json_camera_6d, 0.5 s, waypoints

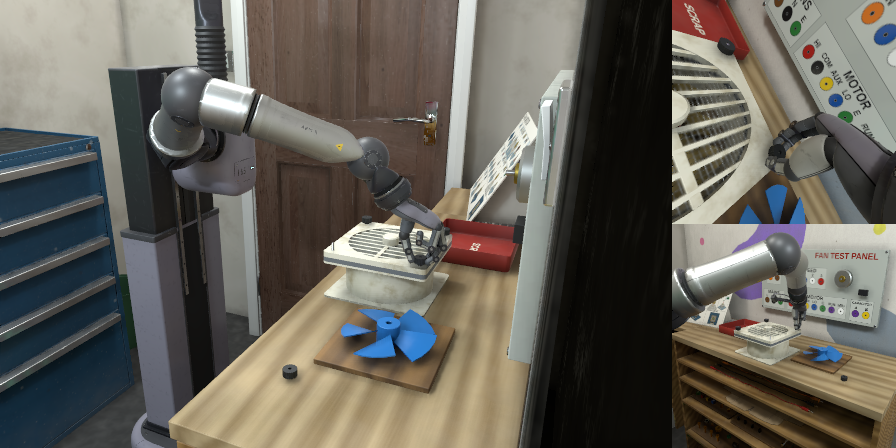R 147 58 913, -1 94 33, 100 3 -6, 15, tips 13 26 104, 19 53 105, 5 54 105, -9 35 48. Base. Camera 463, 0 -94 -33
{"arm": {"position": [0.147, 0.058, 0.913], "rotation": [0.064, -0.329, 0.942, 0.998, 0.033, -0.056], "gripper": 0.015, "thumb": [0.013, 0.026, 0.104], "index": [0.019, 0.053, 0.105], "middle": [0.005, 0.054, 0.105], "ring": [-0.009, 0.035, 0.048]}, "base": [0.000, 0.000, 0.000]}

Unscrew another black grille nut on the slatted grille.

{"arm": {"position": [0.147, 0.058, 0.911], "rotation": [-0.798, -0.201, 0.568, 0.602, -0.258, 0.755], "gripper": 0.000, "thumb": [0.013, 0.038, 0.101], "index": [0.019, 0.048, 0.104], "middle": [0.005, 0.046, 0.102], "ring": [-0.009, 0.036, 0.048]}, "base": [0.000, 0.000, 0.000]}
